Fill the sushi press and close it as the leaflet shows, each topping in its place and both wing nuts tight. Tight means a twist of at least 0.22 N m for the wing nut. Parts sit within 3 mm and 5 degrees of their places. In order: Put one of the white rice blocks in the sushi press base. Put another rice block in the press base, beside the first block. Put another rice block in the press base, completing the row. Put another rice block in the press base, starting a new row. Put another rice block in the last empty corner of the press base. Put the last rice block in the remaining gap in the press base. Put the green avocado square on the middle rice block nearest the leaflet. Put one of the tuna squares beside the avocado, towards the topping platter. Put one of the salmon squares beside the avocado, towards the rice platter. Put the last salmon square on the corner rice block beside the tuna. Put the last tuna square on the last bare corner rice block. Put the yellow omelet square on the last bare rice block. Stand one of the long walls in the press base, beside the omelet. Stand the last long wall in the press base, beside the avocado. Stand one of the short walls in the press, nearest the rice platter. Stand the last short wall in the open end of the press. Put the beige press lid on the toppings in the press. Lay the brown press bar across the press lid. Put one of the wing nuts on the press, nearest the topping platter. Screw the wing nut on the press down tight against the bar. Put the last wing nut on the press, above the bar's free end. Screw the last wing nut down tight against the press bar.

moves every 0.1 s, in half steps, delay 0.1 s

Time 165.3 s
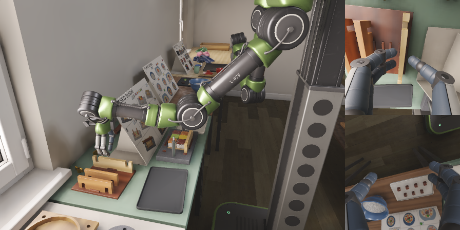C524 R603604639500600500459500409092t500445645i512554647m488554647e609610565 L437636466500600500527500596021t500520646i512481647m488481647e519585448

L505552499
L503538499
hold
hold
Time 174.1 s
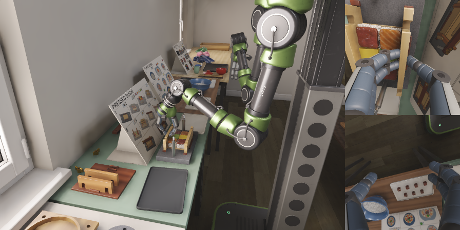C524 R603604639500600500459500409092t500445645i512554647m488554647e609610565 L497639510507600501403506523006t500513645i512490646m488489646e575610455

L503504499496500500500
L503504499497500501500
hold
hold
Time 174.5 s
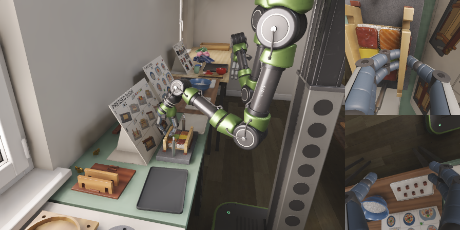C524 R603604639500600500459500409092t500445645i512554647m488554647e609610565 L497639510506600499403506524006t500513645i512490646m488490645e574610455

hold
L504496498503500499500
L504490498505500499500
L503490499
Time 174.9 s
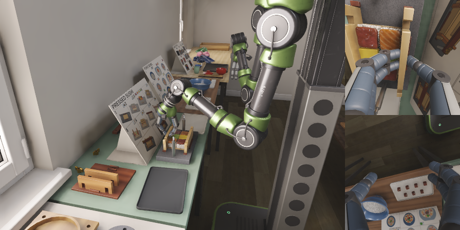C524 R603604639500600500459500409092t500445645i512554647m488554647e609610565 L497639510506600500403506524006t500513645i512490646m488490645e575610455

L502492501
L502498501503500499500i500514494m500514494
hold
L501504498
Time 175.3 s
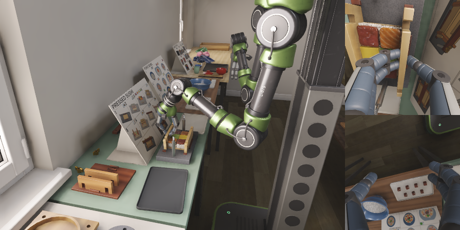C524 R603604639500600500459500409092t500445645i512554647m488554647e609610565 L498638511507600501403506524006t500513645i512490646m488489646e575610455

L499504497
L499504497
hold
L502500497
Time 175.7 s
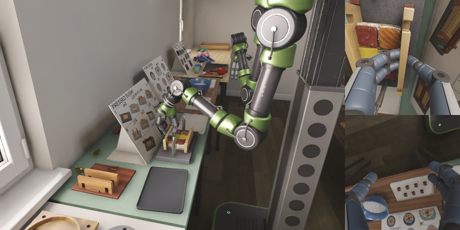C524 R603604639500600500459500409092t500445645i512554647m488554647e609610565 L497639511507600501403506524006t500513645i512490646m488489646e575610455

L505500496
hold
hold
L502500497
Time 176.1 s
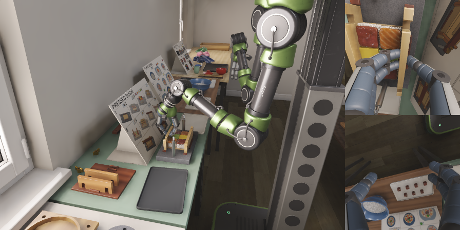C524 R603604639500600500459500409092t500445645i512554647m488554647e609610565 L498639511507600501403506524006t500513645i512490646m488489646e575610454

L500500496
L500502493
L498502492
L500502493498500499500
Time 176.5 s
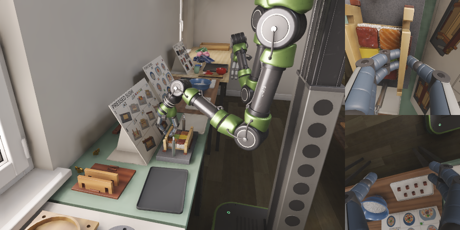C524 R603604639500600500459500409092t500445645i512554647m488554647e609610565 L498639510507600502403506524006t500513645i512490646m488489646e575610454

L500502496
L501504498496500500500
L503506499495500501500
hold
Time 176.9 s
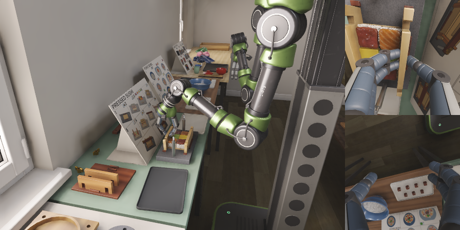C524 R603604639500600500459500409092t500445645i512554647m488554647e609610565 L497639510507600500403507524006t500513645i512490646m488489646e574610455

hold
hold
hold
L502498497503500499500
L502492497505500499500
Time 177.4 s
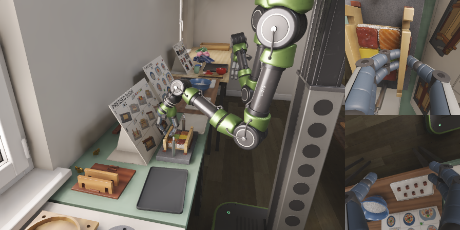C524 R603604639500600500459500409092t500445645i512554647m488554647e609610565 L497639510506600499403506524006t500513645i512490646m488489646e574610455

L503490499505500499500
L502492504
L502496504
L502500501
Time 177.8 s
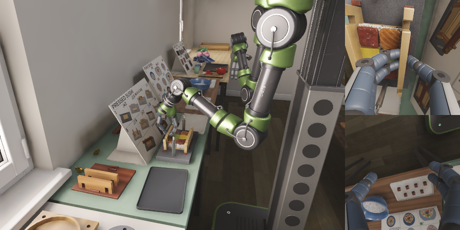C524 R603604639500600500459500409092t500445645i512554647m488554647e609610565 L498638511507600501403507524006t500513645i512490646m488489646e574610455

L498504499
L498504496
L498504496t500483492
hold
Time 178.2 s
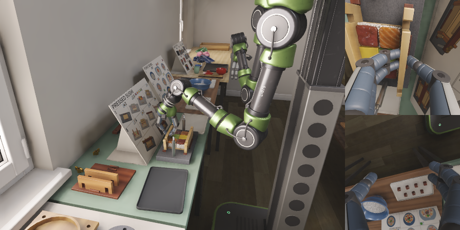C524 R603604639500600500459500409092t500445645i512554647m488554647e609610565 L497639511507600501403507524006t500513645i512489646m488489646e574610455

L504500498
L508500495
hold
hold
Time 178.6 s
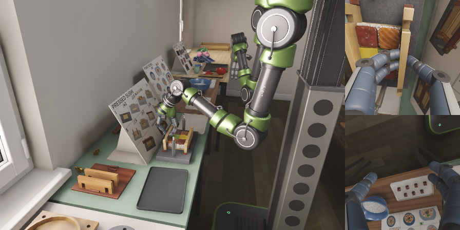C524 R603604639500600500459500409092t500445645i512554647m488554647e609610565 L498639511507600501403506524006t500513645i512489646m488489646e575610454

L502500497
L500500496
L497502493
L498502492
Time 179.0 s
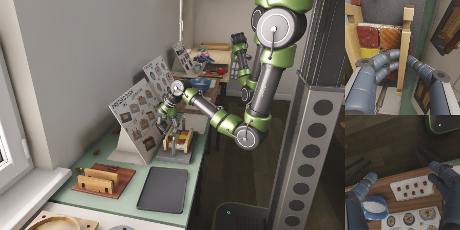C524 R603604639500600500459500409092t500445645i512554647m488554647e609610565 L498639510507600501403506524006t500513645i512489646m488489646e575610454

hold
L500502493497500501500
L500504496
L501506498495500501500
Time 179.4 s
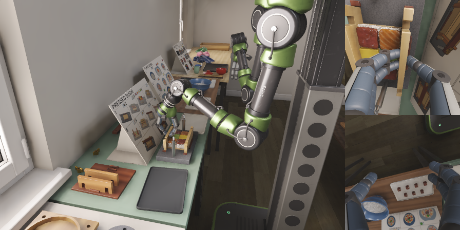C524 R603604639500600500459500409092t500445645i512554647m488554647e609610565 L497639510507600501403506524006t500513645i512489646m488489646e575610454

L503506499
hold
hold
hold
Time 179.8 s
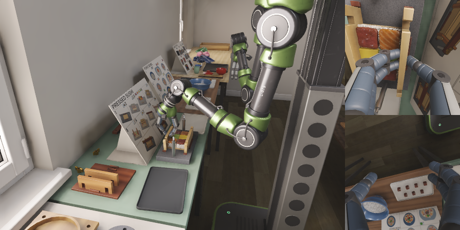C524 R603604639500600500459500409092t500445645i512554647m488554647e609610565 L497639510506600499403506524006t500513645i512489646m488489646e574610455

L502496497
L502488497
hold
L501488498
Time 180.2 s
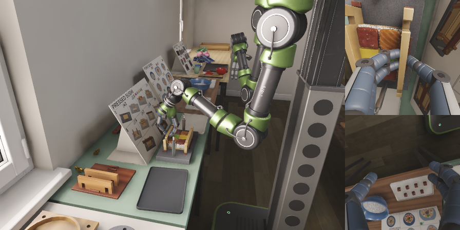C524 R603604639500600500459500409092t500445645i512554647m488554647e609610565 L498639510506600498403507524006t500513645i512489646m488489646e574610455

hold
hold
L501498498
hold
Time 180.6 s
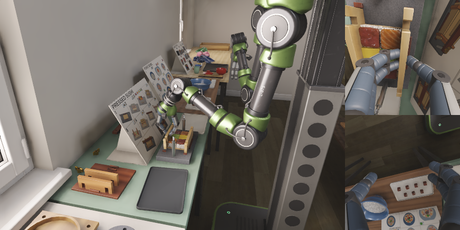C524 R603604639500600500459500409092t500445645i512554647m488554647e609610565 L498638510506600499403507524006t500513645i512489646m488489646e574610455

hold
L501500498503500502500
L504500498506500506500
L504500498507498507500
L504500498509498508500
hold
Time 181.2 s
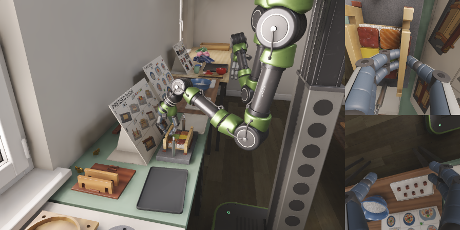C524 R603604639500600500459500409092t500445645i512554647m488554647e609610565 L498638510504600501403503523006t500513645i512489646m488489646e576610453

hold
hold
hold
L503500499
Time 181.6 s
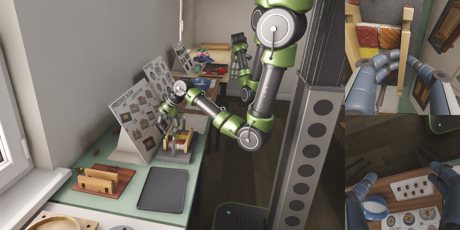C524 R603604639500600500459500409092t500445645i512554647m488554647e609610565 L498638510502600504403501523006t500513645i512489646m488489646e577610453

L502500501
L502502501
L502504501
L501504498
L500504496
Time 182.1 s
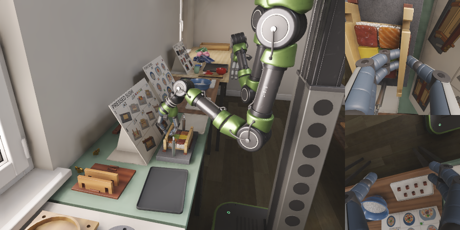C524 R603604639500600500459500409092t500445645i512554647m488554647e609610565 L498639511502600504403501523006t500513645i512489646m488489646e577610453

L500504493
hold
L501502494499500502500
L502502497497500501500
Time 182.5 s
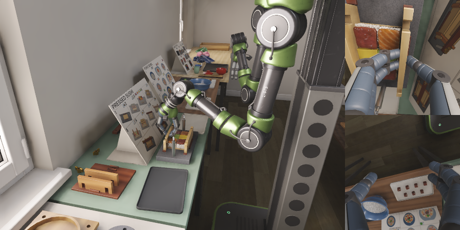C524 R603604639500600500459500409092t500445645i512554647m488554647e609610565 L498639510502600503403501523006t500513645i512489646m488489646e578610452

L503502499496500502500
L502504501495500501500
L502502501
hold
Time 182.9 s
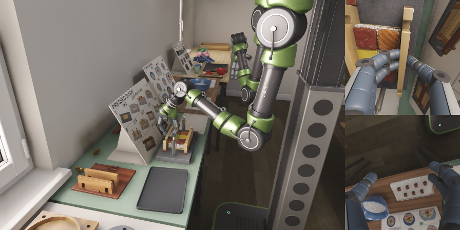C524 R603604639500600500459500409092t500445645i512554647m488554647e609610565 L498640510501600501403501523006t500513645i512489646m488489646e577610453

hold
hold
Lt500492497i500507497m500508497
Lt500499500i500501500m500501500
Lt500501500i500499500m500499500
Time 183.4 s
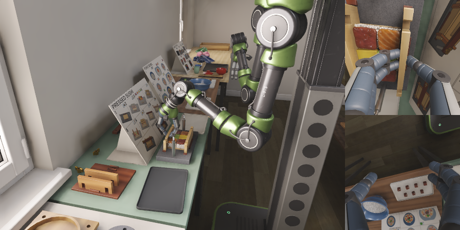C524 R603604639500600500459500409092t500445645i512554647m488554647e609610565 L498640510501600501403501523008t500514645i512489646m488489646e577610453

Lt500502500i500497500m500497500
Lt500503499i500496499m500496499
Lt500503500i500497500
Lt500502500i500497500m500497500
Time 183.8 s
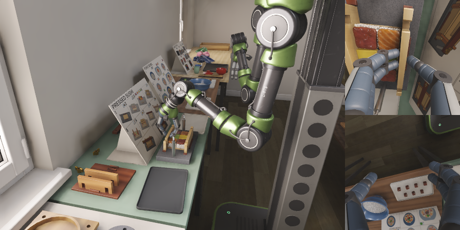C524 R603604639500600500459500409092t500445645i512554647m488554647e609610565 L498640510501600501403501523014t500517645i512485646m488485646e577610453

Lt500502501i500497501
Lm500498501
hold
L501490498t500501500
L501474498m500499500
L499450495500494500500
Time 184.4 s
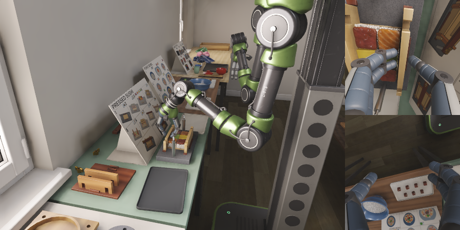C524 R603604639500600500459500409092t500445645i512554647m488554647e609610565 L498639510501600501403501523019t500519646i512483647m488483647e577610453

L491430488500484500500
L472422464500466500500
L442430430500446500500
L414448398500430500500
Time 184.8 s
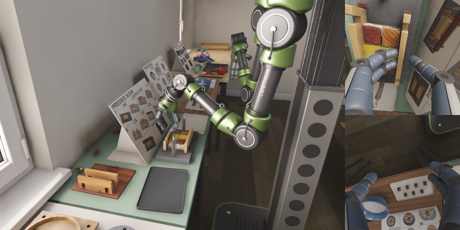C524 R603604639500600500459500409092t500445645i512554647m488554647e609610565 L495629507501600501401501512020t500519646i512482647m488482646e572609456

L395472377500422500500
L386488365497420501500
L382498360497418501500
L380502359497418501500
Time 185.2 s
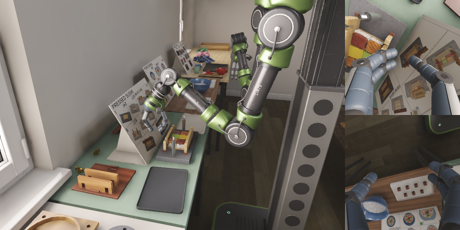C524 R603604639500600500459500409092t500445645i512554647m488554647e609610565 L479624489501600501404501471020t500519646i512482647m488482646e562607458

L380504359497418501500
L380504359497418501500
L381504357497418501500
L383510358497418501500
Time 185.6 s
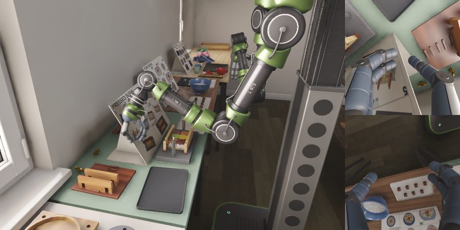C524 R603604639500600500459500409092t500445645i512554647m488554647e609610565 L460625467501600501427502432020t500519646i512482647m488482646e546602457

L386520365496418502500
L406536386496428502500
L433550417497442501500
L462552451499462502500
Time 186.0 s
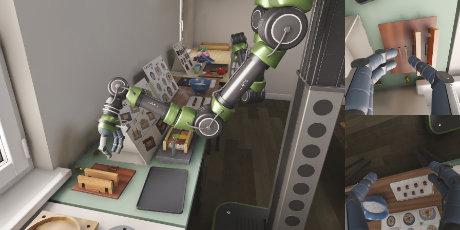C524 R603604639500600500459500409092t500445645i512554647m488554647e609610565 L442629447501600501461501408020t500519646i512482647m488482646e531594453

L482538475499478502500
L495522490
hold
hold
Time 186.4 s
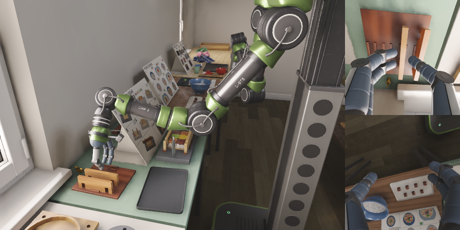C524 R603604639500600500459500409092t500445645i512554647m488554647e609610565 L439635442500600500474500404020t500519646i512482647m488482646e529593452

hold
hold
L503522499t500502500i500498500m500498500
L503542499
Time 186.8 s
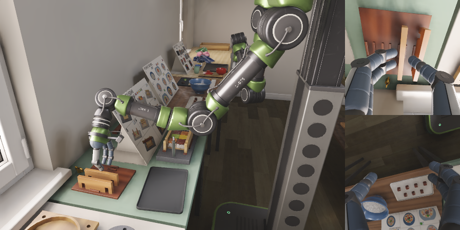C524 R603604639500600500459500409092t500445645i512554647m488554647e609610565 L439636442500600500474500403020t500519646i512482647m488482646e529593452

L503554499i500498500
L503550499
L503534499
L503518499
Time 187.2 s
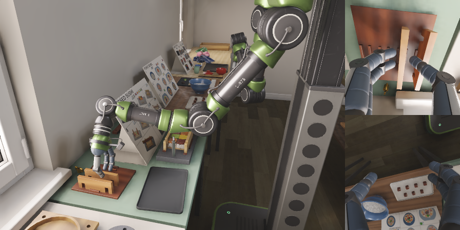C524 R603604639500600500459500409092t500445645i512554647m488554647e609610565 L439644442500600500474500404023t500521646i512480647m488480646e529594452

hold
hold
hold
Lt500495500i500505500m500504500
Lm500505500
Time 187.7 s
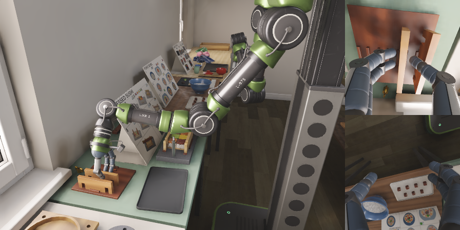C524 R603604639500600500459500409092t500445645i512554647m488554647e609610565 L439645442500600500474500403022t500520646i512481647m488481646e530594452

Lt500495500i500506500
Lt500494500i500506500m500505500
Lt500495500i500506500m500505500
Lt500494500i500506500m500505500
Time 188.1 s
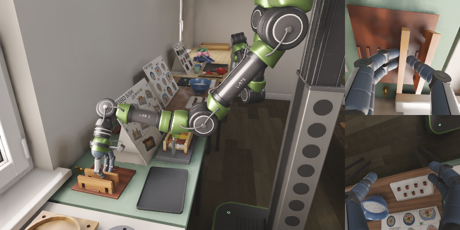C524 R603604639500600500459500409092t500445645i512554647m488554647e609610565 L439645442500600500474500403010t500514646i512487647m488487647e530594452

Lt500500499i500501499m500505500
Lt500492496i500507497m500505498
Lt500485493i500512495m500510496
Lt500479490i500516493m500513493
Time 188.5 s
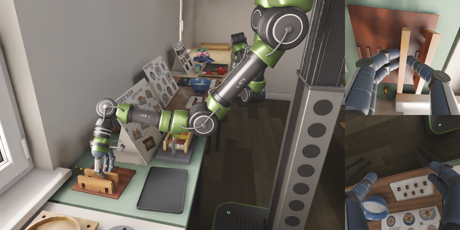C524 R603604639500600500459500409092t500445645i512554647m488554647e609610565 L439645442500600500474500403007t500513645i512488647m488488647e530594452

L501496498
L501478498m500514494
L501454498t500482491m500514494
L501434498502498501500i500516493
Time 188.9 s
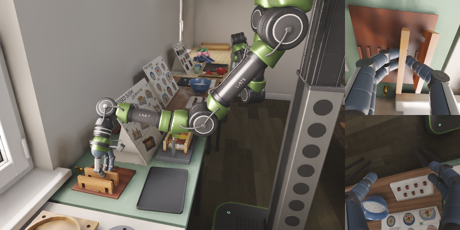C524 R603604639500600500459500409092t500445645i512554647m488554647e609610565 L439642442500600500474500403006t500512645i512488647m488488646e529594452

L501422498503496499500
L501420498505496499500
L501428498507496497500
L501450498
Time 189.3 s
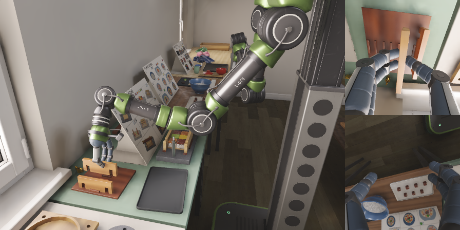C524 R603604639500600500459500409092t500445645i512554647m488554647e609610565 L439630442500600502476502403006t500511645i512488647m488488646e527592452

L503472499
hold
hold
hold
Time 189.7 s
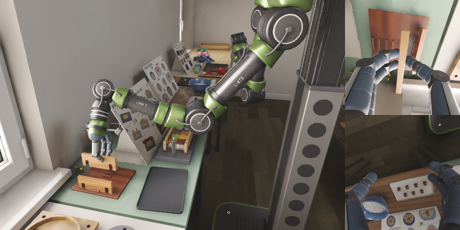C524 R603604639500600500459500409092t500445645i512554647m488554647e609610565 L439627442501600504476504403006t500511645i512488647m488488646e526591452

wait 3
R503500499
Re501494491 Le500492500
Re502486485 L501500498e502486501
Re504478479 Le504480500
Re505474473 Le504476500
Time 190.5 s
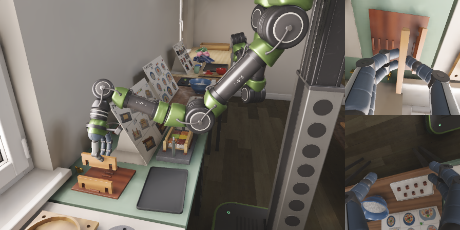C524 R603604639500600500459500409092t500445645i512554647m488554647e609608563 L439627442501600504476504403006t500511645i512488647m488488646e527590452

R501502498e506470471 Le504470500
Re506464466 Le507466500
Re507458465 Le507462500
Re509454463 Le507458500
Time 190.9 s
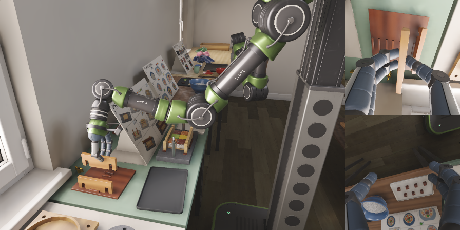C524 R603604639500600500459500409092t500445645i512554647m488554647e610603558 L439627442501600504476504403006t500511645i512488647m488488646e527585451

Re507450462 Lt500483492m500515493e506454501
Re508446460 Le504450500
Re507444462 Le504446500
Re509442463 Le503446499
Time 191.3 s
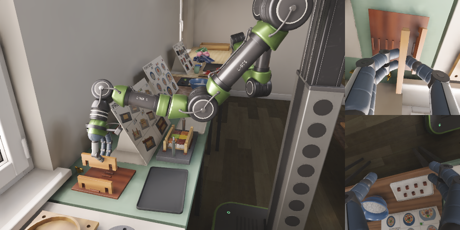C524 R603604639500600500459500409092t500445645i512554647m488554647e612595552 L439627442501600504476504403006t500512645i512488647m488488646e528577451

Re507442465 Le502444501
Re508442467 Le500444500
Re506442471 Le499444502
Re505442473 Le497442501
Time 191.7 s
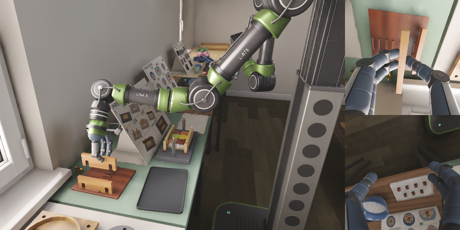C524 R603604639500600500459500409092t500445645i512554647m488554647e613585547 L439627442501600504476504403006t500512645i512488647m488488646e529568451

Re506442475 Le496440500
Re506440475 Le495440501
Re505440477 Le492438502
Re505440480 Le490436501
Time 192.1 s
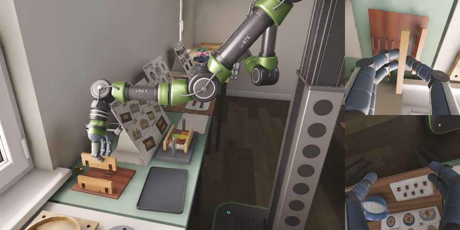C524 R603604639500600500459500409092t500445645i512554647m488554647e614576544 L439627442501600504476504403006t500512645i512488647m488488646e528559451

Re504440482 Le487434502
Re503440483 Le486432501
R503498499e504442486 Le483430501
Re503444488 Le480432502
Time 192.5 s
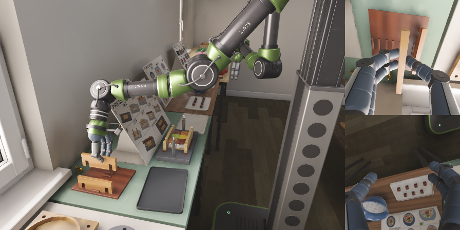C524 R603604639500600500459500409092t500445645i512554647m488554647e614567541 L439627442501600504476504403006t500512645i512488647m488488646e526548452

Re504452490 L502496501e480438502
Re501462494 Le483448501
R503498499e502470497 Le485458502
Re501476498 Le487466502
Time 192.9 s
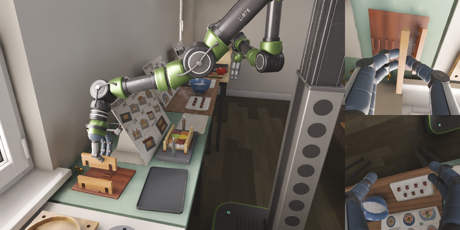C524 R603604639500600500459500409092t500445645i512554647m488554647e614560540 L439627442501600504476504403006t500512645i512488647m488488646e523539452

L503496499
Le493482500
hold
Lt500484493i500517492
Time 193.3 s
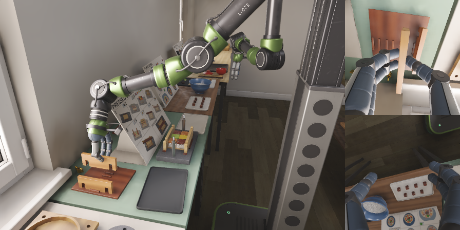C524 R603604639500600500459500409092t500445645i512554647m488554647e614558539 L439627442501600504476504403006t500512645i512488647m488488646e522536452

hold
hold
L519478511
L542458528
